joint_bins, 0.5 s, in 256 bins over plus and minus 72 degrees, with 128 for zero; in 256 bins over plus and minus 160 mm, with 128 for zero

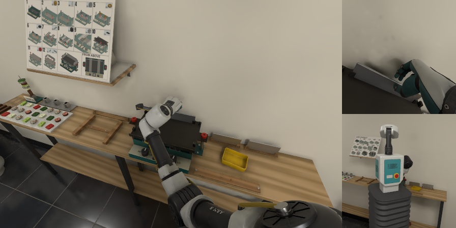R joints 28 -3 84 -52 -66 53, 604 -331 165, 33 -33 -88, 55 -69 47, 14, tips 14 33 124, 24 62 125, 6 62 125, -10 40 63, -22 39 56. Torso joints 391. Base. Head -28 40. Camera 74 -43 662, 67 -36 -65, -47 -88 1

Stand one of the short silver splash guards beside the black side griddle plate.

128 128 130 129 126 126 43 129 127 129 128 130 128 128 128 128 128 128 130 129 128 130 128 128 128 128 128 128
